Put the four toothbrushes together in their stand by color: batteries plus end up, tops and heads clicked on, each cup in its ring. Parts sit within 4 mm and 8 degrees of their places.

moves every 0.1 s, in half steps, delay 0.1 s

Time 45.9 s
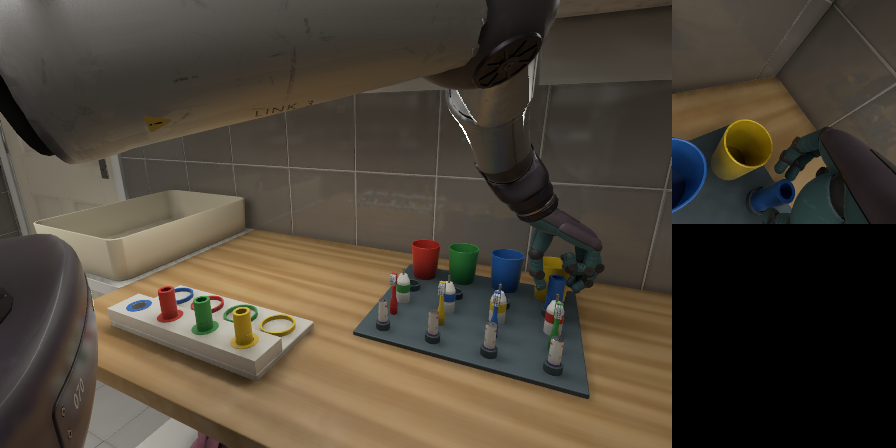C517 R584570392500600500600500496036t515521624i523572625m506572625r490540566l479539559e517485317

Rt501509500i498489500m498489500
hold
hold
hold
Rt500502500i499497500m500498500
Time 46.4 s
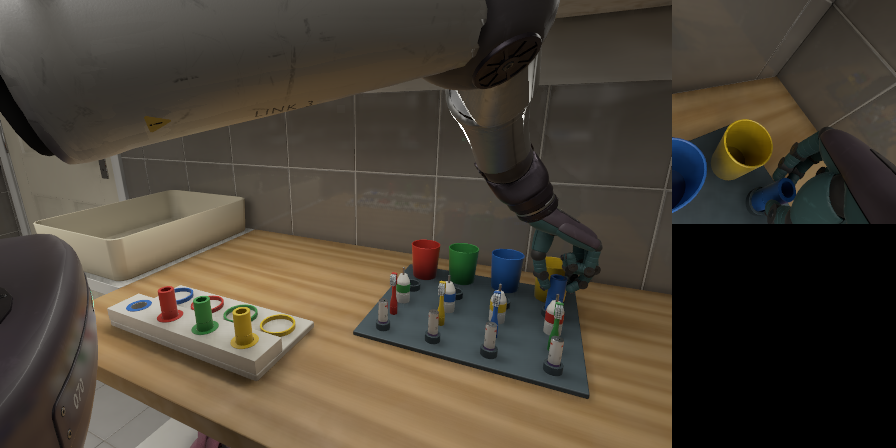C517 R584570392500600500600500496019t516528624i522562625m504562625r490540566l479539559e517485317

Rt500504501i499496500m500497501
Rt500505501i498495500m499496501
Rt500507500m499496500
Rt500508499i499495499
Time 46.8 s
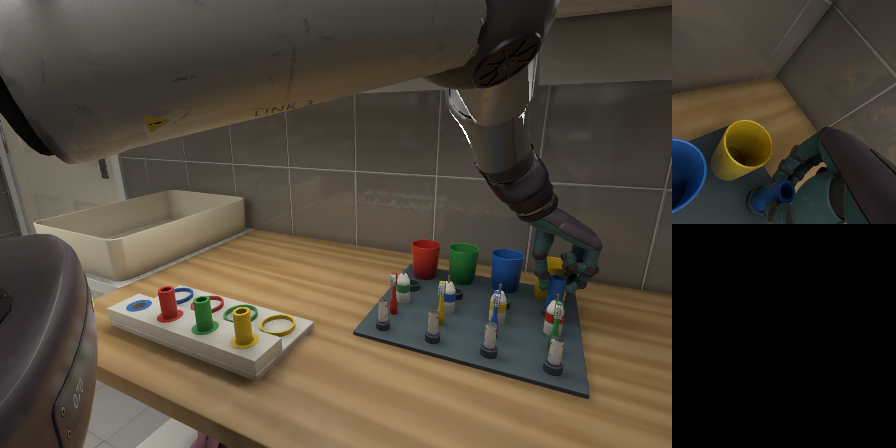C517 R584570392500600500600500496017t516529626i520561626m503560627r490540566l479539559e517484317

Rt500510496i501496497m501498497
Rt500510495i502498498m502499496
Rt500510493i503500498m502499496
hold
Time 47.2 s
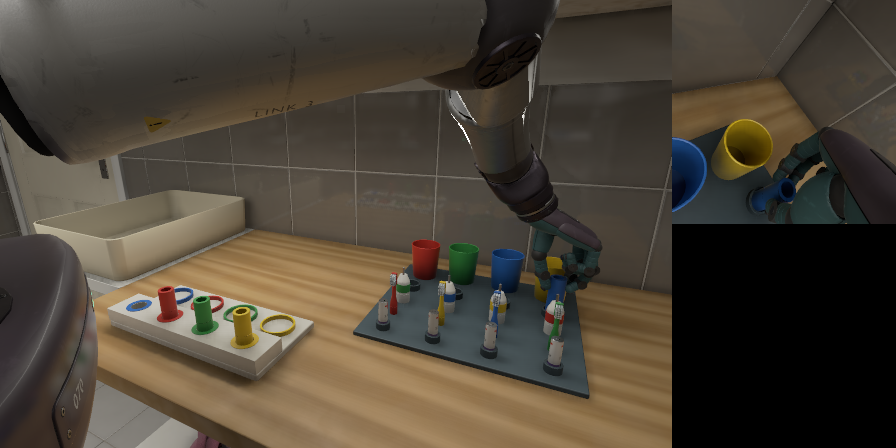C517 R584570392500600500600500496016t516531623i522562625m505562624r490540566l479539559e517485317

hold
R498482499t498498503i497497501m499497502
R496466498t497497505i496494501m498494503
R495442498i495491500m498491502
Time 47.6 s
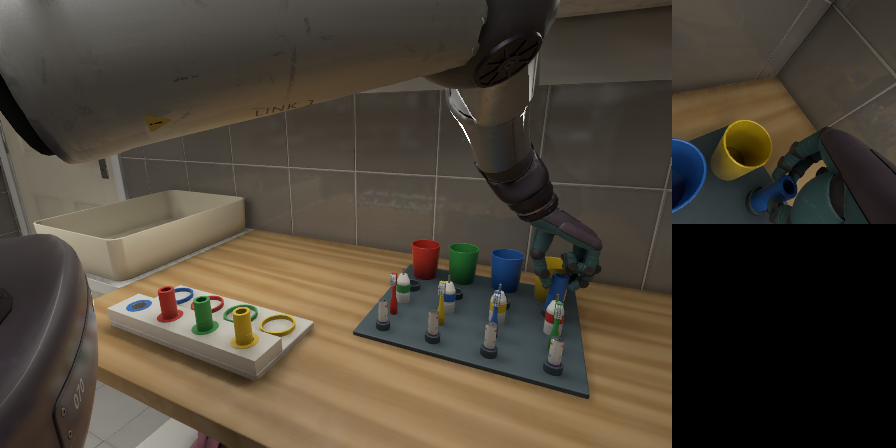C517 R584568392500600500600500496018t515528625i521561626m504562626r490540566l479539559e517484317

R488424497t499500501m499492500
R470410498i499495498m500494498
R448406499i502501498m502499496e492436473
R426422500e490436472
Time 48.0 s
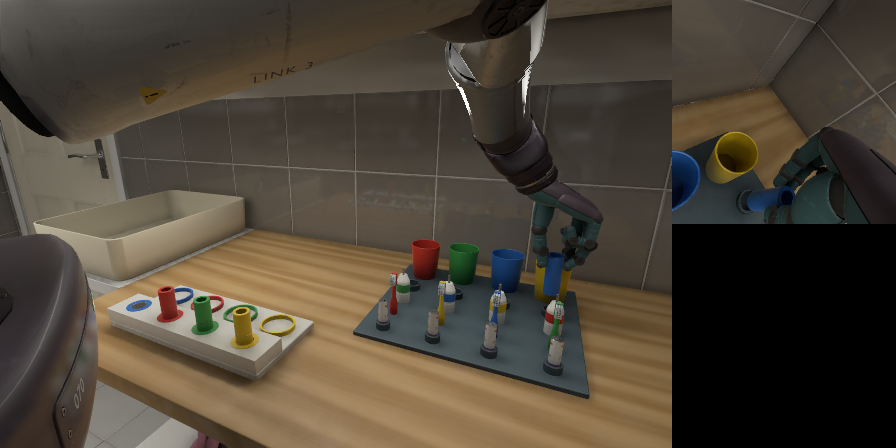C517 R580556392500600500600500496018t514524626i518557625m503557626r490540566l479539559e516475314

R410446500e488442477
R393472499i503505501m501506500
R377488501i505506502m501507501
R365494500i505507503m500508502
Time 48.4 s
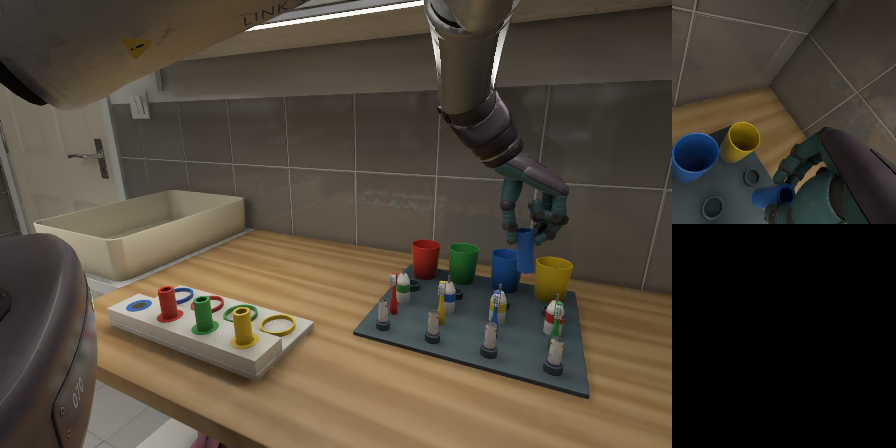C517 R564549392500600500600500496021t514527626i522562625m505563625r490540566l479539559e514465310

R356498500i500500501m500502501
R351498500i497497499m499497500
R349500501i497496498m499495499
R350498500i498498499
